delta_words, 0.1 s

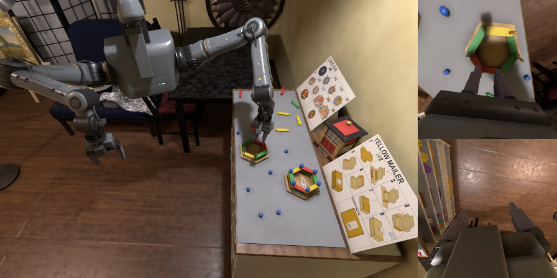R -441 733 556, 0 100 0, -96 0 -28, 94. L 238 897 799, 0 100 0, -80 0 59, 32. Base. Camera 1011, -3 75 66, 100 4 0

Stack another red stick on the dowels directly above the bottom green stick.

R right 0 tipaway 0 L left 2 down 6 away 39 ccw 9 B500500500
